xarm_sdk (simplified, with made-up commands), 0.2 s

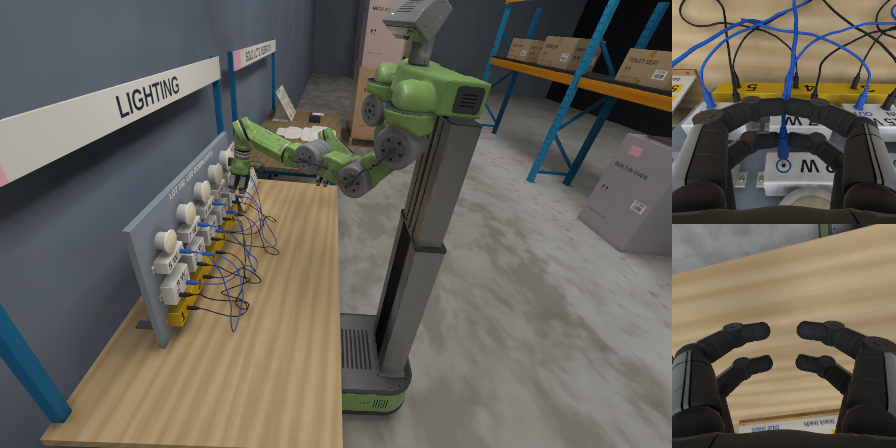R 272 -485 918, 0 0 -100, 18 98 0, 22, tips 18 -19 131, 18 19 131, -18 19 131, -18 -20 131. L 609 -123 1032, 14 0 -99, 2 100 0, 0, tips 19 7 130, 18 -5 130, -18 -11 129, -18 11 129. Base. Camera 289 1011 1636, -6 -84 -54, -100 1 10
right.set_servo_cartesian([271.8, -485.0, 918.1, 179.8, 0.1, 169.7])
right.set_gripper_position(151)
right.move_thumb(18.4, -19.2, 130.8)
right.move_index(18.4, 19.2, 130.7)
right.move_middle(-18.4, 18.9, 130.9)
right.move_ring(-18.4, -19.6, 130.7)
left.set_servo_cartesian([608.6, -122.5, 1031.5, 180.0, 8.3, 178.9])
left.set_gripper_position(0)
left.move_thumb(18.6, 6.8, 129.9)
left.move_index(18.4, -5.4, 130.2)
left.move_middle(-18.4, -11.2, 128.8)
left.move_ring(-18.4, 10.7, 128.7)
base.move(0.0, 0.0, 0.0)

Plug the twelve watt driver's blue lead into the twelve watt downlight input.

right.set_servo_cartesian([271.8, -485.0, 918.0, 179.8, 0.1, 169.7])
right.move_thumb(18.4, -19.5, 130.6)
right.move_index(18.4, 19.4, 130.7)
right.move_middle(-18.4, 19.5, 130.8)
right.move_ring(-18.4, -19.5, 130.9)
left.set_servo_cartesian([612.8, -122.2, 1031.6, 180.0, 8.3, 179.0])
left.move_thumb(18.4, -6.5, 120.4)
left.move_index(18.4, 15.8, 113.9)
left.move_middle(-18.4, 8.0, 116.6)
left.move_ring(-18.4, -9.1, 115.7)
